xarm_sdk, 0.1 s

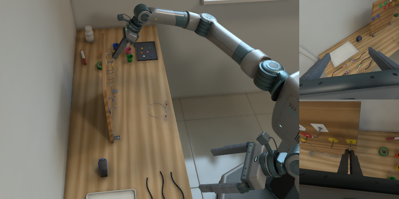R 538 -804 250, 57 -10 -82, -40 -90 -17, 6. L 627 29 447, 52 -61 -60, -80 -60 -8, 128. Base. Camera 1034 350 1289, -35 -58 -74, -86 52 0
right.set_servo_cartesian([538.3, -803.8, 249.6, -168.0, -33.5, -30.8])
right.set_gripper_position(41)
left.set_servo_cartesian([627.0, 29.1, 446.8, -172.2, -52.8, -59.4])
left.set_gripper_position(850)
base.move(0.0, 0.0, 0.0)

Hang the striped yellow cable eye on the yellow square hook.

right.set_servo_cartesian([542.1, -805.1, 242.4, -166.2, -32.7, -32.4])
right.set_gripper_position(0)
left.set_servo_cartesian([626.1, 29.1, 447.3, -172.1, -52.8, -59.5])
